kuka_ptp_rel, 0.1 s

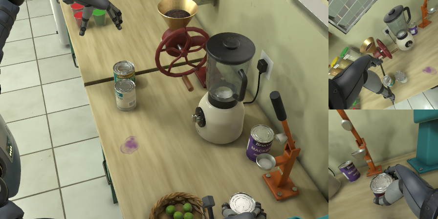R joints 53 53 -67 77 -119 10 -108, 710 -278 59, 41 71 -56, 90 -42 12, 75, tips 15 3 124, 21 93 126, 4 92 125, -12 92 122, -28 94 108. L joints 115 66 -73 119 88 -98 52, 450 276 370, 0 0 -100, -100 0 0, 96, tips 15 12 123, 21 -106 124, 4 -106 125, -13 -107 122, -28 -104 102. Torso joints 640. Camera 302 -777 1076, 23 66 -71, 95 -32 0

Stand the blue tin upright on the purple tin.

R: GRIP(54.2)
R: SET_thumb({thumb_x 0.0, thumb_y 6.0, thumb_z -0.1})
R: SET_index({index_x 0.0, index_y -4.9, index_z -0.2})
R: SET_middle({middle_x 0.0, middle_y -5.1, middle_z 0.0})
R: SET_ring({ring_x 0.0, ring_y -5.1, ring_z -0.1})
R: SET_little({little_x -0.5, little_y -4.6, little_z 0.6})
